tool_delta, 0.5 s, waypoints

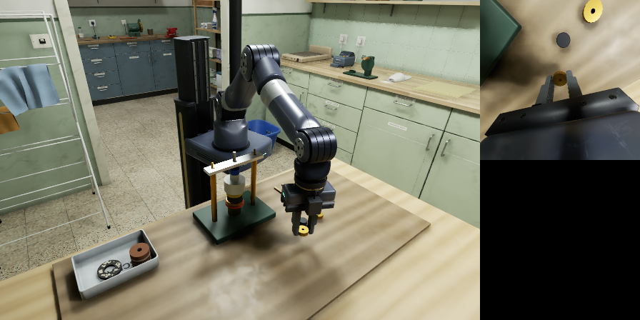R 157 484 538, 0 100 0, 99 0 15, 27. Base. Camera 1360, 0 48 88, 100 -1 0

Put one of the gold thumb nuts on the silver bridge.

R545397346501501441490 B500500500
